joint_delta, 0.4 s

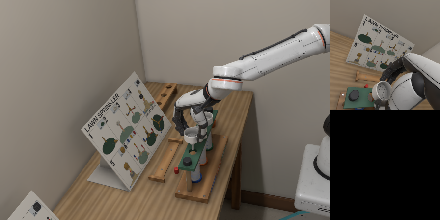R joints -37 -3 107 -57 71 54, 540 221 237, 2 -1 -100, 92 -39 2, 48, tips 22 29 177, 34 98 178, 8 100 178, -15 61 79, -31 59 72. Torso joints 431. Base. Camera 147 1163 1046, 38 -73 -57, -91 -40 -9

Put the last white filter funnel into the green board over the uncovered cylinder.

R501512531508459538485t501516497i499492498m501495498r500500499l501500500 B500500500
